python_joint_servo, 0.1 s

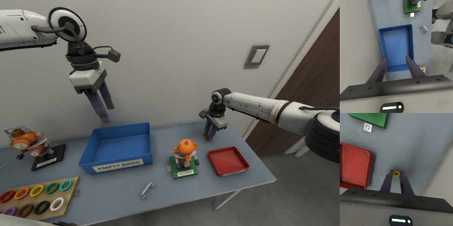R joints 88 9 -109 51 -79 74 -82, 592 -97 22, 0 0 -100, 84 54 0, 25. L joints 138 58 -125 105 -66 92 -26, 419 320 257, 0 0 -100, -91 -41 0, 67. Torso joints 351. Base. Head 13 40. Camera 153 19 529, 75 17 -64, 23 -97 0
right.servo_j([1.539, 0.153, -1.898, 0.885, -1.385, 1.297, -1.433])
right.gripper.move(0.025)
left.servo_j([2.411, 1.020, -2.182, 1.838, -1.147, 1.600, -0.459])
left.gripper.move(0.067)
torso.move(0.351)
base.move(0.000, 0.000, 0.000)
head.move(0.230, 0.699)

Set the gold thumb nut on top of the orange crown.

right.servo_j([1.562, 0.166, -1.892, 0.920, -1.383, 1.311, -1.440])
right.gripper.move(0.012)
left.servo_j([2.412, 1.021, -2.182, 1.840, -1.147, 1.600, -0.458])
